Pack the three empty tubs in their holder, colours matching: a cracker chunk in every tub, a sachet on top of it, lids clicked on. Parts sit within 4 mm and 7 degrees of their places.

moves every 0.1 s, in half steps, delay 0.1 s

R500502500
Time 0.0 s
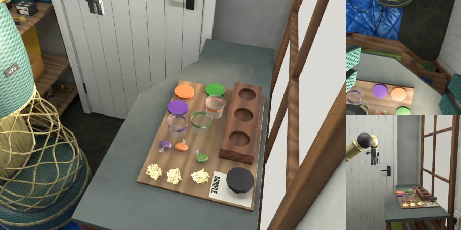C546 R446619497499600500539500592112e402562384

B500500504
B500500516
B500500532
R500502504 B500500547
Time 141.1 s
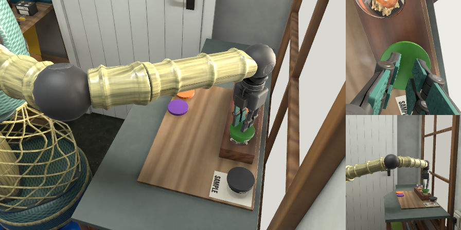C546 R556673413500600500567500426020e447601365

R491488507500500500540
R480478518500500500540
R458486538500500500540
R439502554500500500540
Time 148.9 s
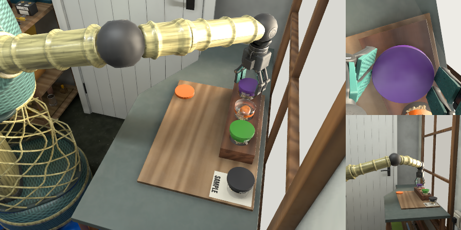C546 R573680468500600500567500426087e470601408

R498494499
R500482500
R500474500
R498476499
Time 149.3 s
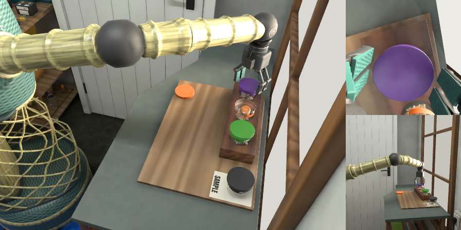C546 R573678468500600500567500426089e470600408

R498486499
hold
R500500500
hold
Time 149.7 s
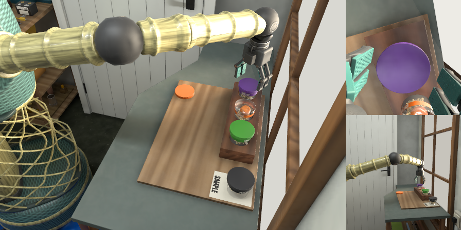C546 R573675468500600500567500426089e469598408

hold
R498502499500500500460
R498502499500500500460
R501500498500500500460
R501500498500500500460
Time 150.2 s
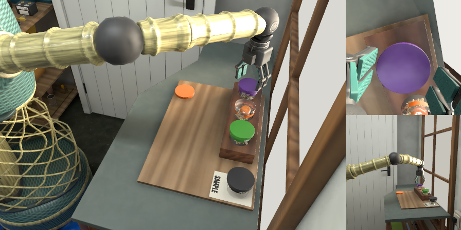C546 R573675468500600500567500426069e469598408

R498502499500500500470
hold
hold
R500500500
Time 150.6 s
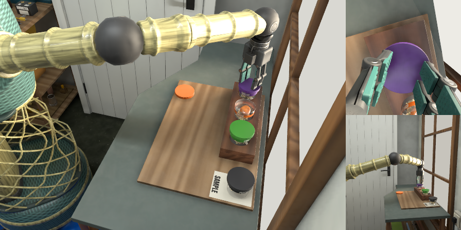C546 R573675468500600500567500426032e469599408

hold
hold
R498504499
R498510499
R498516499
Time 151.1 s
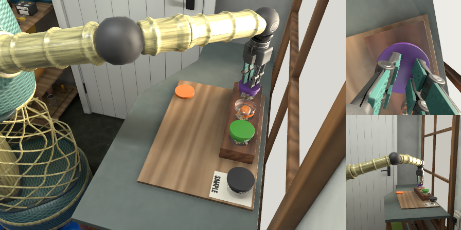C546 R573675468500600500567500426020e469599408

R500522500
R501526498
R501536498
R501546498
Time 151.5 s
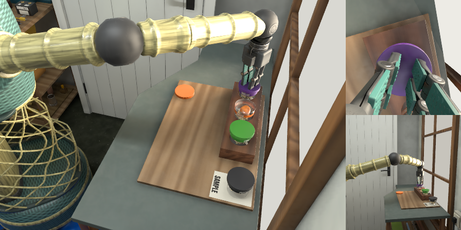C546 R572676468501600500567500426020e470600408

R501552498
R501554498
hold
hold
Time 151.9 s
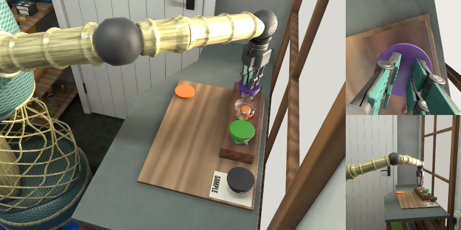C546 R572677468501600500567499426020e470600409

R501558496
R501562496
hold
hold
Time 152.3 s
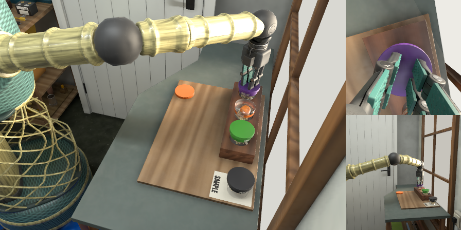C546 R572677468501600500567499426021e470600409

R503546499
R503530499
R504518501
R504504501
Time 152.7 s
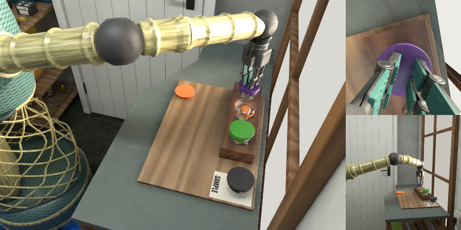C546 R572677468500600500567500426020e470600409

R503486503
R501470503
R497472501
hold
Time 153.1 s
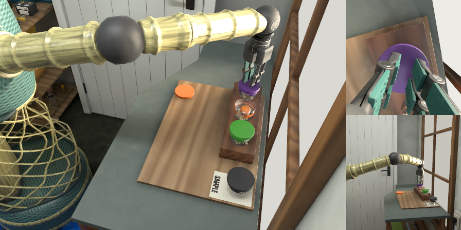C546 R573673469500600500567500426020e469598409

R501502498
hold
hold
hold
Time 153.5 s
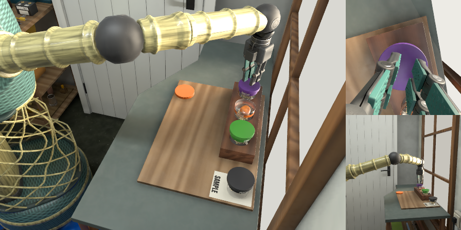C546 R573672469500600500567500426020e469598409

R498500499
hold
hold
R487490501500500500540
R470480506500500500540
